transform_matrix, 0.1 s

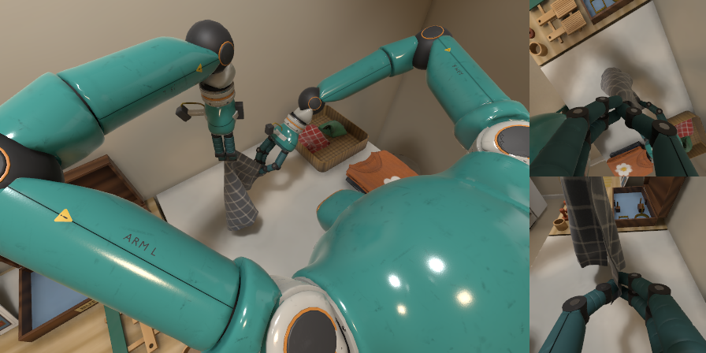R 428 48 974, 0 74 -67, 100 1 0, 0, tips 0 -6 146, 12 4 147, -12 5 148. L 388 145 1137, 4 6 -100, 86 -51 0, 0, tips 0 7 145, 12 -2 146, -12 -2 147. Base. Camera 1 254 1545, 55 -27 -79, -53 -85 -8
right matrix: -0.008 1.000 -0.004 0.428 0.674 0.008 0.738 0.048 0.738 0.003 -0.674 0.974; gripper: 0.000; thumb: 0.000 -0.006 0.146; index: 0.012 0.004 0.147; middle: -0.012 0.005 0.148
left matrix: 0.509 0.860 0.038 0.388 0.858 -0.510 0.059 0.145 0.070 0.003 -0.998 1.137; gripper: 0.000; thumb: 0.000 0.007 0.145; index: 0.012 -0.002 0.146; middle: -0.012 -0.002 0.147
base: 0.000 0.000 0.000

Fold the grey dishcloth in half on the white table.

right matrix: -0.004 1.000 -0.007 0.416 0.742 0.008 0.671 0.037 0.671 -0.003 -0.742 0.987; thumb: 0.000 0.011 0.138; index: 0.012 -0.006 0.142; middle: -0.012 -0.010 0.141
left matrix: 0.781 0.619 0.080 0.379 0.617 -0.786 0.052 0.159 0.095 0.009 -0.995 1.132; thumb: 0.000 -0.005 0.139; index: 0.012 0.006 0.142; middle: -0.012 0.009 0.142
